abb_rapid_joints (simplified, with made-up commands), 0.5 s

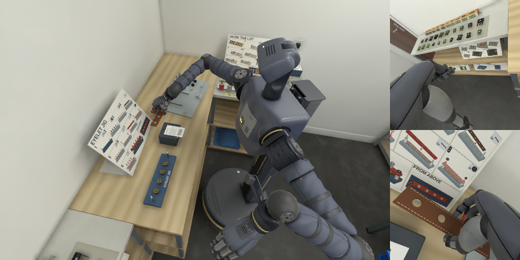R joints 63 70 -74 118 41 -76 78, 517 -346 121, 0 0 -100, 91 -42 0, 23, tips 15 20 124, 15 72 126, 6 45 63, -10 43 56, -22 42 51. L joints 127 111 -91 136 -98 94 -144, 327 442 316, 0 0 -100, -97 -26 0, 96, tips 15 12 123, 21 -106 124, 4 -106 125, -13 -107 122, -28 -104 102. Torso joints 698. Base. Camera 475 560 990, -13 -64 -76, -98 17 2
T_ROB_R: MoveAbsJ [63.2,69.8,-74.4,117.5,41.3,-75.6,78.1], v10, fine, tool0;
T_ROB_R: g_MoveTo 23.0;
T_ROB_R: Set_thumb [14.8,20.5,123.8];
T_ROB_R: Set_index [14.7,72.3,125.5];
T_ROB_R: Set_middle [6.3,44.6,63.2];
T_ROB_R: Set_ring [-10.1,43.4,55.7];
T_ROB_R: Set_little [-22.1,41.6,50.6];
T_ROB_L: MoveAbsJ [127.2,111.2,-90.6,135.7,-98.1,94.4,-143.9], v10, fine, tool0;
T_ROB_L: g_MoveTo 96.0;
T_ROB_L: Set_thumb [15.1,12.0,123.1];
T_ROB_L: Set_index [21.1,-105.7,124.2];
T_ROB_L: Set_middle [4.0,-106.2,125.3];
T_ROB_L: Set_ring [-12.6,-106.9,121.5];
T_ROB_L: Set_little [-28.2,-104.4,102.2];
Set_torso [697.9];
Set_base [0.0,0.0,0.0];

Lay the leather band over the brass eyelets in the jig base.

T_ROB_R: MoveAbsJ [64.7,49.5,-75.3,117.5,36.9,-91.7,87.2], v300, fine, tool0;
T_ROB_R: g_MoveTo 7.8;
T_ROB_R: Set_thumb [16.0,32.7,121.4];
T_ROB_R: Set_index [16.2,59.5,123.1];
T_ROB_R: Set_middle [6.3,44.6,63.1];
T_ROB_R: Set_ring [-10.2,43.7,55.6];
T_ROB_R: Set_little [-21.7,41.6,50.6];
T_ROB_L: MoveAbsJ [127.2,111.2,-90.6,135.7,-98.1,94.3,-143.9], v10, fine, tool0;
Set_base [0.0,-0.1,0.0];
